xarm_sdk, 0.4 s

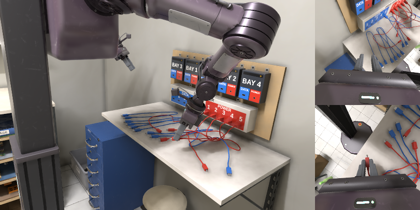R 340 -163 75, -26 31 -92, 77 64 0, 11. L 449 358 240, 44 -43 -79, -71 -71 0, 23. Base. Camera -198 -737 453, 58 75 -31, 80 -59 5
right.set_servo_cartesian([340.3, -163.1, 75.0, -179.9, -23.8, 130.0])
right.set_gripper_position(84)
left.set_servo_cartesian([449.3, 357.5, 240.5, -180.0, -38.0, -44.9])
left.set_gripper_position(176)
base.move(0.0, 0.0, 0.0)

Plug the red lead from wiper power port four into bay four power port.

right.set_servo_cartesian([375.6, -183.6, 104.4, -179.6, -25.2, 104.4])
right.set_gripper_position(0)
left.set_servo_cartesian([450.4, 357.7, 240.0, -180.0, -37.9, -44.8])
base.move(0.1, 0.0, 0.0)
